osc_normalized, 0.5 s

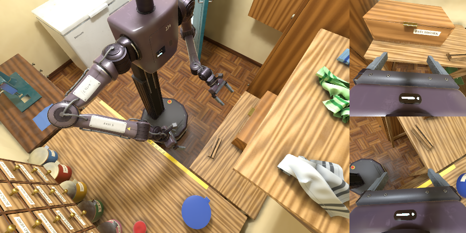R 417 -257 981, 37 41 -83, 89 -42 18, 110. L 485 163 959, 88 2 -47, 3 -100 0, 110. Base. Camera 595 -456 1879, -29 30 -91, 78 63 -4

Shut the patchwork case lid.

done
